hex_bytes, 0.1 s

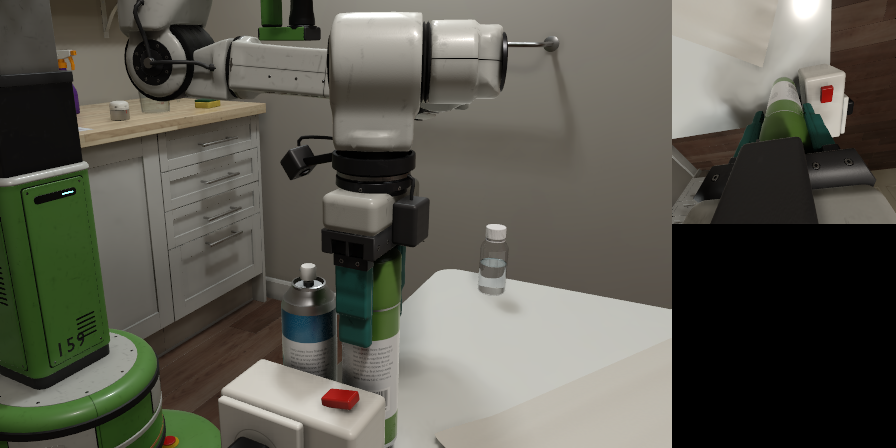R 32 246 495, 0 100 0, -49 0 -87, 53. Camera 388, 0 30 95, 100 0 0

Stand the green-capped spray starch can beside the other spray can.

801808832800800800884
